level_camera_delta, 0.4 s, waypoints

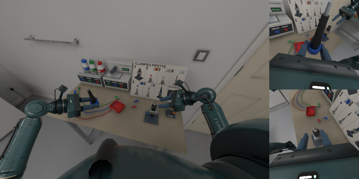R 152 402 325, -69 65 32, 41 -1 91, 42. L -207 372 304, 79 39 47, 51 1 -86, 40. Base. Camera 599, 0 68 74, 100 0 0

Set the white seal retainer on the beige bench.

R473520518500500499500 L500500500500500500461
